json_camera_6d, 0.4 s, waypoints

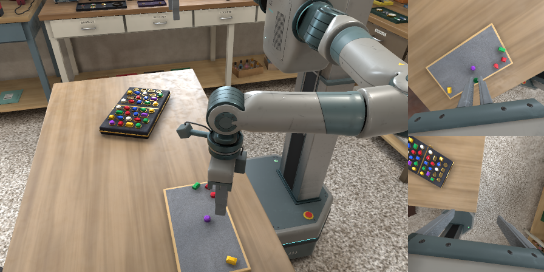R -121 -498 1272, 0 80 60, -21 -59 78, 128. L 39 161 731, -1 80 60, 17 -59 79, 14. Base. Camera 629, 0 -80 -60
{"right": {"position": [-0.121, -0.498, 1.272], "rotation": [-0.978, 0.126, -0.166, -0.208, -0.590, 0.780], "gripper": 0.128}, "left": {"position": [0.039, 0.161, 0.731], "rotation": [-0.985, -0.110, 0.135, 0.174, -0.589, 0.789], "gripper": 0.014}, "base": [0.000, 0.000, 0.000]}

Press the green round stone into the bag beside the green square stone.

{"right": {"position": [-0.121, -0.498, 1.273], "rotation": [-0.978, 0.127, -0.165, -0.208, -0.589, 0.781], "gripper": 0.128}, "left": {"position": [-0.018, 0.056, 0.850], "rotation": [-0.985, -0.109, 0.137, 0.175, -0.592, 0.787], "gripper": 0.000}, "base": [0.000, 0.000, 0.000]}
